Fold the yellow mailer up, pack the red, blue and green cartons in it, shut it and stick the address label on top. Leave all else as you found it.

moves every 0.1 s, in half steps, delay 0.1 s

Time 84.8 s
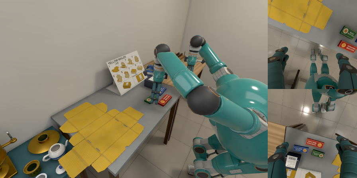C532 R600606469500600501470501405126t500425646i512574647m488574647e634566532 L536604409500600500530500595127t500575645i512426647m488426647e558563339

hold
R500496500e494504501 L500494500
R502484500e484506503 L502482500e490506501
R502470500e478498502 L502468500e484506503
R500458498500500502500e478488500 L500458500500500502500e488492505
R500446498e480480496 L500446500e493480507
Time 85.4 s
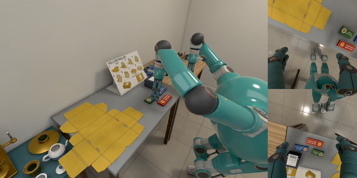C532 R600599469499600501470500405126t500425646i512574647m488574647e630565532 L536597409499600500530500595127t500575645i512426647m488426647e556563340

R502448500e484476495 L502446500e497476508
R502454500e490472495 L502454500500500500500e499472506
R500456500e494468496 L500454498e502470504
R500456500e496466496 L500456500e504468504
R502456498e498464496 L502454500e506464503
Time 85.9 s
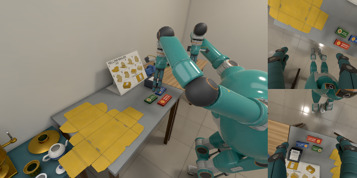C532 R600586469499600501470500405126t500425646i512574647m488574647e628557531 L537583408499600501530500595127t500575645i512426647m488426647e556555342

R502456500e501464494 L500454500500500502500e508462503
R500456500e503464494 L500456500e510462503
R498458500e503468494 L500460500500500500500e510464505
R498466500e504470494 L498468500500500498500e512466503
R498482502e506482497 L496486502e510478505
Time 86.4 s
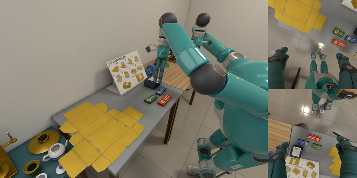C532 R601574469498600501470500405126t500425646i512574647m488574647e629548530 L537572408498600501530500595127t500575645i512426647m488426647e559544343

R496500502500500498500e496504498 L494504501498500498500e501500506
Re494506497 L496506502500500498500
hold
R500496500 L502494500
hold
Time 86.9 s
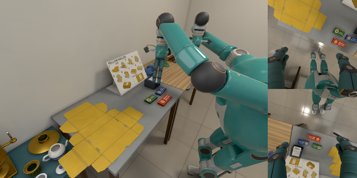C532 R600574469500600501470501405126t500425646i512574647m488574647e628549530 L536573409500600500530500595127t500575645i512426647m488426647e559545344

hold
hold
hold
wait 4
B500501500
B501503499
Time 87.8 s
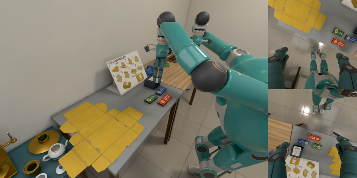C532 R600574469499600501470501405126t500425646i512574647m488574647e628548529 L536573409500600500530500595127t500575645i512426647m488426647e559545344

B502506497
B502509496
B503511495
B504514495
B504516494
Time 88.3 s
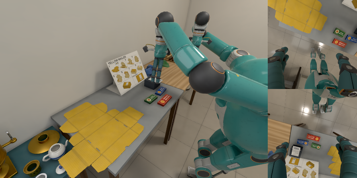C532 R598574465499600501468500405126t500425646i512574647m488574647e627548526 L533572406500600500532500595127t500575645i512426647m488426647e555544341

B504518493
B505521491
B506523490
B507525490
B507527489
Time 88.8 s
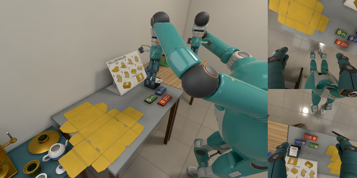C532 R594574457499600501465501406126t500425646i512574647m488574647e625548517 L527572400500600500535500594127t500575645i512426647m488426647e547544335

B508529488
B508530488
B508532487
B509533486
B510535486
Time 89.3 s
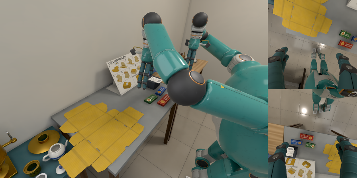C532 R587574446499600501461501408126t500425646i512574647m488574647e621548504 L517572393500600500539500592127t500575645i512426647m488426647e534544326

B510536485
B509537485
B510538484
B510539484
B511540484
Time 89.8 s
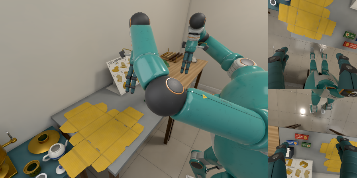C532 R578574433499600501455501410126t500425646i512574647m488574647e615548489 L505572384500600501545500590127t500575645i512426647m488426647e518544316

B511540484
B511539484
B510540484
B510540484
B511539484
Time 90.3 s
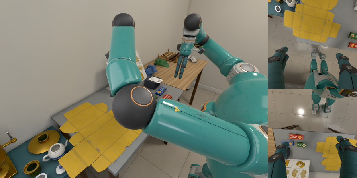C532 R567574420500600501450501413126t500425646i512574647m488574647e608548473 L492572375500600501550500587127t500575645i512426647m488426647e500544307

B511539484
B510539484
B510538484
B510536485
B509535485
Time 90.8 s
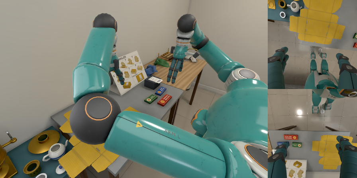C532 R556574407500600501445501417126t500425646i512574647m488574647e600548458 L478572367500600501555500583127t500575645i512426647m488426647e483544299

B509534486
B509533487
B508532487
B508529488
B507527489
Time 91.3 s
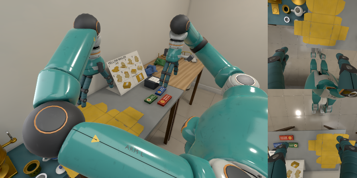C532 R546574398500600501441501419126t500425646i512574647m488574647e593548446 L467572361500600501559500581127t500575645i512426647m488426647e468544293

B507526490
B506524490
B506522491
B505519492
B504517493
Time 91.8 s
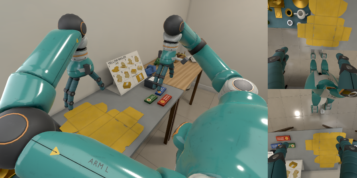C532 R539574391500600501438501422126t500425646i512574647m488574647e588548438 L458572358500600501562500578127t500575645i512426647m488426647e457544289

B503514494
B503512495
B503510496
B502507497
B501504498
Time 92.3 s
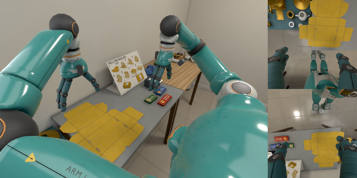C532 R536574388500600501437501423126t500425646i512574647m488574647e585548434 L454572356500600501563500577127t500575645i512426647m488426647e452544288

hold
hold
hold
hold
hold
hold
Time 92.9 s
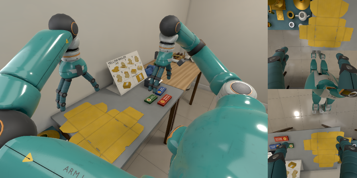C532 R536574388500600501436501423126t500425646i512574647m488574647e585548434 L454572356500600501564500577127t500575645i512426647m488426647e451544287

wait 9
L502502500500500498500
L508504503503502494500
L512508505503502490500
L515512507503502488500e498504498
L523516510504502482500e498502496
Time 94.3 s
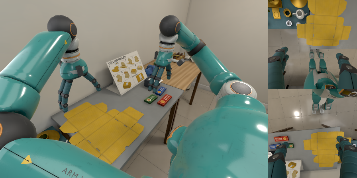C532 R536574388500600501436501423126t500425646i512574647m488574647e585548434 L457574357506600502564494576127t500575645i512426647m488426647e451546287

L529516511506504478500e495510492
L533518511508504475500e493514493
L539514513509502471500e493516491
L543510514509500467500e493516491
L547512516509500461500e493518491
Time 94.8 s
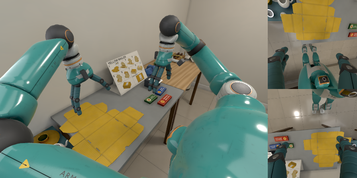C532 R536574388500600501437501423126t500425646i512574647m488574647e585548434 L467578361531595509562473574127t500575645i512426647m488426647e449549286

L551504518512498457500e491522487
L552498521514496455500e491522487
L550496520512492451500e489526487
L546480522513490447500e491522485
L542476526511486445500e491528485
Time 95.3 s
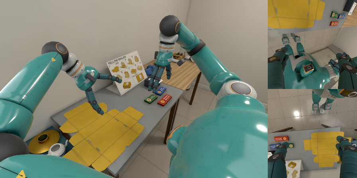C532 R536574388500600501436501423126t500425646i512574647m488574647e585549434 L482576367567571522539441571127t500575645i512426647m488426647e447555282

L534466529509482441500e491528483
L521460532507476438500e492528481
L505458535505472436500e492530479
L491454537505468436500e492530477
L472460542502464434500e492532477
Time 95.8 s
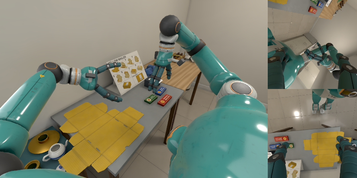C532 R536574388500600501436501423126t500425646i512574647m488574647e585548434 L486564376587523544484429569127t500575645i512426647m488426647e445562277

L450462544496460431500e492532477
L430470544492458431500e494530475
L414488545488456431500e496532476
L398504541482454432500e496532474
L384528536476452432500e498532474
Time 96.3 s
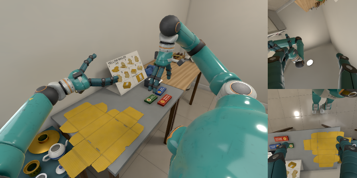C532 R536574388500600501436501423126t500425646i512574647m488574647e585548434 L465557389562479576423466554127t500575645i512426647m488426647e443570271

L379552532472452431500e498530474
L379568526468452433500e500526476
L384596522460454432500e500528482
L396608517456456432500e501522488
L420622517450460431500e500518498
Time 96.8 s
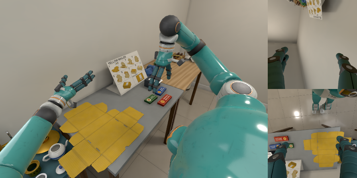C532 R536574388500600501436501423126t500425646i512574647m488574647e585548434 L432579396509486599407536513127t500575645i512426647m488426647e443577266

L454616518449468437500e499512512
L486602521450476446500e500508522
L512586523452484452500e501502532
L526570520453488458500e503496538
L541562518453492466500e502494542
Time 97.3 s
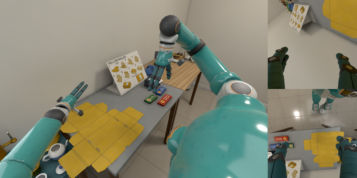C532 R536574388500600501436501423126t500425646i512574647m488574647e585548434 L429607401492532595437572471127t500575645i512426647m488426647e444578273

L543546512454494472500e504488543
L540542501456496478500e505486541
L535532493457498484500e507484537
L526534482459500488500e505488533
L512528475460502493500e506488527
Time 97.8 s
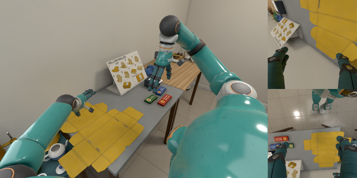C532 R536574388500600501436501423126t500425646i512574647m488574647e585548434 L439618401499567574453565441127t500575645i512426647m488426647e445575283

L499530466460504497500e504492522
L487520459464506501500e505490514
L478524452466508501500e503494508
L470518449470510501500e502494504
L468522447472510502500
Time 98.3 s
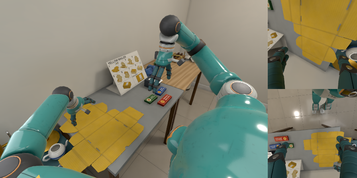C532 R536574388500600501436501423126t500425646i512574647m488574647e585548434 L435626388503587549449543426127t500575645i512426647m488426647e446573286

L466514447476512502500
L468510449480512500500
L474508456484510499500
L479506464486508499500
L484506471490508499500
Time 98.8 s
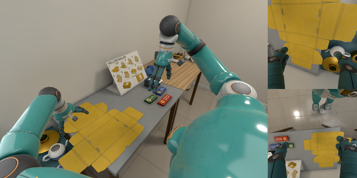C532 R536574388500600501436501423126t500425646i512574647m488574647e585548434 L428628376507594533442531425127t500575645i512426647m488426647e445573285

L488504479492506499500
L491502485494504497500
hold
L498500498
hold
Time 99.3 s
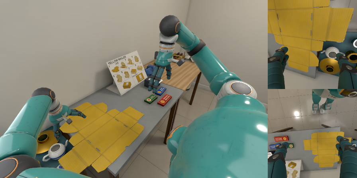C532 R536574388500600501436501423126t500425646i512574647m488574647e585548434 L426629372510596528439528426127t500575645i512426647m488426647e445573285

hold
R492508501t500501500i500499500m500499500e502494498 L498506500t500498500i500502500m500502500
R484520505t500502500e508490499 L496510500502500498500t500495501i500504501m500504501
R473532510t500505502i500496501m500496501e508490499 L496514500t500484505i500512504m500512504
R465542511t500503500i500497500m500497500e502492498 L496512500504500498500t500496500i500504500m500504500
R461544513498500502500t500505501i500496501m500496501e494502499 L496510502504500498500i500502499m500502499
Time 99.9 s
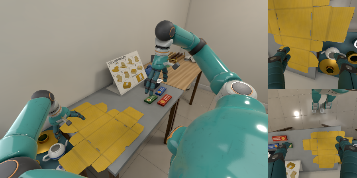C532 R530580390500600501436501423124t500429647i512570647m488570647e586546433 L425631372511595530440530426114t500565648i512434649m488434649e445574284

R461548513t500512503i500491503m500491503 L494514499t500503497i500499498m500499498
R459548513t500501500i500500499m500500499 L494512499502500498500t500500499i500501499m500501499
R459546513500500502500t500506501i500494501m500494501 L496510500504500498500t500497499i500503499m500503499
R459548513t500496497i500503498m500503498 L496512500t500496499i500504499m500504499
R459548513500500502500t500500499i500499500m500499500 L496512500502500496500t500496500i500504500m500504500
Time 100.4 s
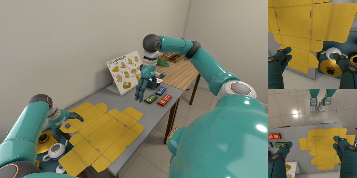C532 R519593393499600499436499423111t500436648i512565648m488565648e579553434 L424635371512594532440533427111t500565646i512437647m488437647e445577284

R461548513t500512501i500490501m500490501 L496512500502500496500t500497500i500505500m500505500
R461548513498498502500t500503499i500498499m500498499 L496514500502500498500t500497500i500505500m500505500
R459548513i500499498m500499498 L496512502504500498500i500505500m500505500
R459546513500500502500t500499499i500502499m500502499 L496512500t500494500i500505500m500505500
R459546511t500513501i500491501m500491501 L496512500502500498500t500497500i500505500m500505500
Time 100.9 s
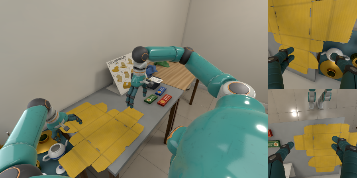C532 R508606396499600498437498422106t500439646i512562647m488562647e573560433 L423638371514593534441536428099t500560645i512443647m488443647e445580283

R461548513500500502500t500501500i500499500m500499500 L496512500502500498500t500494500i500505500m500505500
R461548513t500505500i500494500m500494500 L496514500504500496500t500498500i500505500m500505500
R461548513500500502500t500496499i500501499m500501499e477520492 L496514500t500494500i500505500m500505500
R459548513t500501500i500499500m500499500 L496516500502498498500t500497500i500505500m500505500
R459548513498500502500t500511500i500491501m500491501 L496514500502498498500t500493500i500505500m500505500
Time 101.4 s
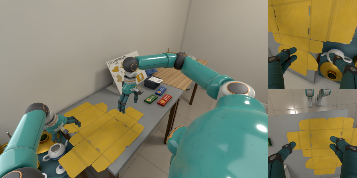C532 R496619400498600498437497423096t500444646i512557647m488557647e566567431 L421641372516591537442539429085t500553646i512451646m488451646e445582283

R461550511t500501500i500499500m500499500 L496516500502500498500t500498500
R461546511t500507500i500494500m500494500 L496514500504500498500t500489500i500509500m500509500
R463548507t500496499i500501499m500501499 L496516500504500496500t500499500i500503500m500503500
R465550505502500500500t500502499i500498499m500498499 L496516500t500494500i500505500m500505500
R468550501t500513499i500490500m500490500 L496518500502500498500t500498500i500504500m500504500
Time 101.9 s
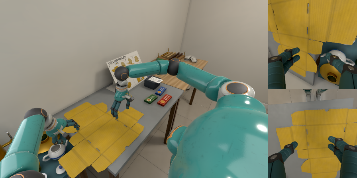C532 R486632402498600496437496423086t500449646i512552647m488552647e558575428 L420646371518590539443542430072t500546646i512458646m488458647e446586283

R470550499502500500500t500500499i500500499m500500499 L496520500504500498500t500488499i500512499m500512499
R472550496504500498500t500505500i500495500m500495500 L496520500504500496500t500496500i500504500m500504500
R472550494t500495500i500501500m500501500 L496518500t500495500i500504500m500504500
R475550492504500498500t500499500i500497500m500497500 L498518500502500498500
R477550492504500498500i500499500m500499500e470518475 L498520500504500498500t500491499i500506500m500506500
